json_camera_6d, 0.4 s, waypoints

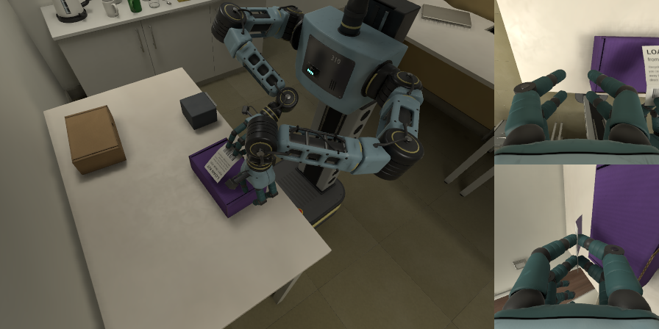R -41 -47 836, -73 68 3, 34 32 88, 0, tips 19 -5 131, 19 6 131, -19 7 130, -19 -4 131. L 24 75 736, -3 59 80, -59 -66 47, 30, tips 18 23 131, 19 -23 131, -19 -23 131, -19 23 131. Base. Camera 1618, 3 -59 -80
{"right": {"position": [-0.041, -0.047, 0.836], "rotation": [-0.591, -0.659, 0.465, 0.338, 0.321, 0.885], "gripper": 0.000, "thumb": [0.019, -0.005, 0.131], "index": [0.019, 0.006, 0.131], "middle": [-0.019, 0.007, 0.130], "ring": [-0.019, -0.004, 0.131]}, "left": {"position": [0.024, 0.075, 0.736], "rotation": [-0.807, 0.462, -0.367, -0.590, -0.660, 0.466], "gripper": 0.030, "thumb": [0.018, 0.023, 0.131], "index": [0.019, -0.023, 0.131], "middle": [-0.019, -0.023, 0.131], "ring": [-0.019, 0.023, 0.131]}, "base": [0.000, 0.000, 0.000]}

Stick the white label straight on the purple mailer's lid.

{"right": {"position": [-0.042, -0.044, 0.836], "rotation": [-0.591, -0.661, 0.463, 0.339, 0.318, 0.886], "gripper": 0.000, "thumb": [0.019, 0.010, 0.123], "index": [0.019, -0.018, 0.116], "middle": [-0.019, -0.014, 0.118], "ring": [-0.019, 0.017, 0.118]}, "left": {"position": [0.024, 0.078, 0.736], "rotation": [-0.807, 0.464, -0.365, -0.590, -0.660, 0.465], "gripper": 0.030, "thumb": [0.018, 0.023, 0.131], "index": [0.019, -0.023, 0.131], "middle": [-0.019, -0.023, 0.131], "ring": [-0.019, 0.023, 0.131]}, "base": [0.000, 0.000, 0.000]}
